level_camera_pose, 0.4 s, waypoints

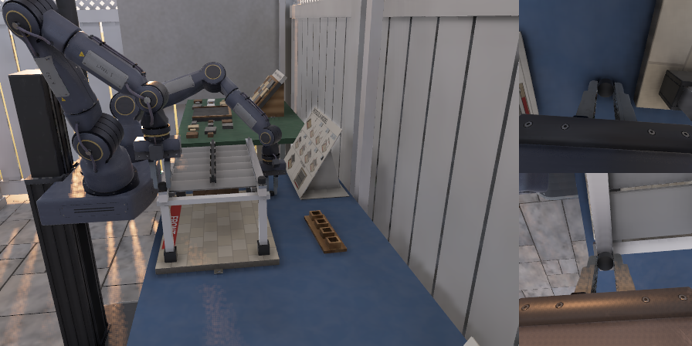R -261 396 989, 0 100 0, 99 0 11, 21. L 32 631 1467, 0 100 0, -99 0 -11, 21. Base. Camera 1428, -1 35 94, 100 2 0
R435599497500600500599500511021 L508658617500600500401500489021 B500500500

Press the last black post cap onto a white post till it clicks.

R435598497500600500599500511000 L508658617501600500401501489000
